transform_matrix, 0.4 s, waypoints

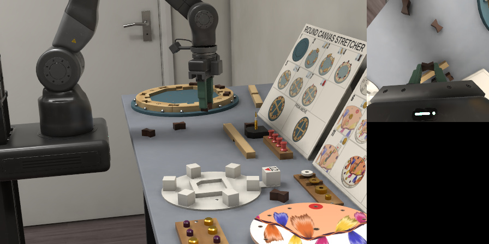R 437 -105 93, 0 -1 -100, 54 84 -1, 31. Base. Camera 161 -1666 488, 13 95 -27, 99 -15 -5
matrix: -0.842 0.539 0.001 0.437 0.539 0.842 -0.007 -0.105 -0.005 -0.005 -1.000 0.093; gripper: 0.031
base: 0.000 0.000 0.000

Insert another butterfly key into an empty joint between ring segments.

matrix: -0.871 0.492 -0.001 0.393 0.492 0.871 0.000 0.038 0.001 0.000 -1.000 0.093; gripper: 0.000
